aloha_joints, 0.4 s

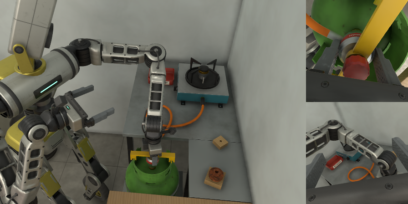R joints 38 15 -21 142 -114 69 11, 327 30 430, 27 96 -7, 96 -28 -10, 110. L joints 87 38 -116 98 -96 63 106, 435 179 41, 0 0 -100, 71 -71 0, 54. Torso joints 428. Base. Camera 819 -405 1017, -41 61 -68, 83 56 1
[1.526, 0.670, -2.022, 1.702, -1.678, 1.103, 1.850, 0.49, 0.666, 0.269, -0.372, 2.471, -1.988, 1.210, 0.200, 1.00, 0.428, 0.000, 0.000, 0.000]

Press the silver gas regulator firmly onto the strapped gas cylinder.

[1.510, 0.663, -2.023, 1.686, -1.685, 1.091, 1.855, 0.40, 0.666, 0.269, -0.372, 2.467, -1.987, 1.209, 0.198, 1.00, 0.428, 0.000, 0.000, 0.000]
